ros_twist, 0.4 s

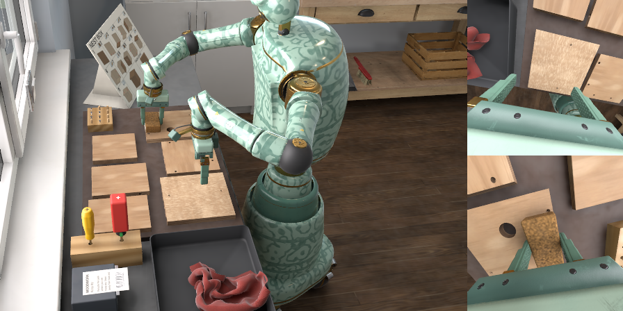R 514 -129 58, 5 0 -100, 100 1 5, 54. L 401 340 192, 1 0 -100, 0 -100 0, 110. Base. Camera 610 1639 1215, -18 -78 -59, -98 19 6

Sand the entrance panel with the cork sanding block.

right_twist: {linear: {x: 0.073, y: 0.001, z: 0.035}, angular: {x: -0.01, y: 0.04, z: 0.00}}
right_gripper: {position: 0.044}
left_twist: {linear: {x: 0.000, y: 0.000, z: 0.000}, angular: {x: 0.00, y: 0.00, z: 0.00}}
left_gripper: {position: 0.110}
cmd_vel: {linear: {x: 0.000, y: 0.000}, angular: {z: 0.000}}
